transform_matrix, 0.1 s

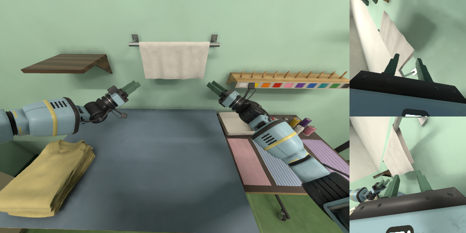R 691 -175 271, 64 71 30, 77 -59 -25, 45. L 693 187 271, 65 -71 28, 76 59 -26, 45. Base. Head 0 43. Camera 190 0 534, 73 0 -68, 0 -100 0
right matrix: -0.003 0.769 0.639 0.691 -0.392 -0.589 0.707 -0.175 0.920 -0.248 0.303 0.271; gripper: 0.045
left matrix: -0.019 0.761 0.648 0.693 -0.386 0.592 -0.707 0.187 -0.922 -0.264 0.283 0.271; gripper: 0.045
base: 0.000 0.000 0.000
head: 0.001 0.751

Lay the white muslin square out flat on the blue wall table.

right matrix: -0.003 0.767 0.641 0.701 -0.391 -0.591 0.705 -0.176 0.920 -0.249 0.302 0.271
left matrix: -0.019 0.759 0.651 0.703 -0.386 0.595 -0.705 0.188 -0.922 -0.264 0.282 0.272
